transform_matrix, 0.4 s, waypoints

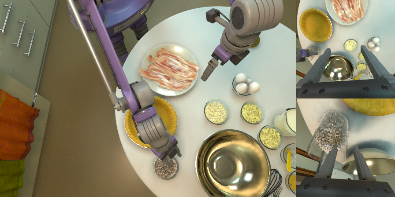R 652 -326 100, 50 4 -87, -9 100 0, 40. L 526 -81 344, 0 0 -100, 0 100 0, 80. Camera 591 -409 917, -21 20 -96, 66 75 1
right matrix: -0.863 -0.086 0.498 0.652 -0.074 0.996 0.044 -0.326 -0.500 0.001 -0.866 0.100; gripper: 0.040
left matrix: -1.000 0.000 0.000 0.526 0.000 1.000 0.000 -0.081 0.000 0.000 -1.000 0.344; gripper: 0.080

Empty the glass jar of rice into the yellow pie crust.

right matrix: -0.863 -0.086 0.498 0.653 -0.074 0.996 0.044 -0.326 -0.500 0.001 -0.866 0.098; gripper: 0.000
